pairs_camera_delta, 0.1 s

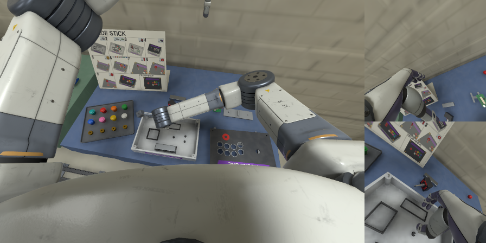R -71 9 709, -2 57 82, 17 -81 56, 44, tips 15 18 125, 24 76 125, 6 76 125, -10 40 66, -21 39 59. L 65 -361 405, 0 47 88, 5 88 -47, 96, tips 15 12 123, 21 -106 124, 4 -106 125, -13 -107 122, -28 -104 102. Base. Head -3 62. Camera 729, 0 -47 -88

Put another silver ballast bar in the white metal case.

R: position x=+11 y=-49 z=+28 rotation rx=+2.0 ry=+0.9 rz=+0.6 thumb thumb_x=+0 thumb_y=+0 thumb_z=+0 index index_x=+0 index_y=+0 index_z=+0 middle middle_x=+0 middle_y=+0 middle_z=+0 ring ring_x=+0 ring_y=+0 ring_z=+0 little little_x=+0 little_y=+0 little_z=+0 | L: position x=+0 y=+0 z=-1 | base forward=+0 left=+0 turn_left=+0.0
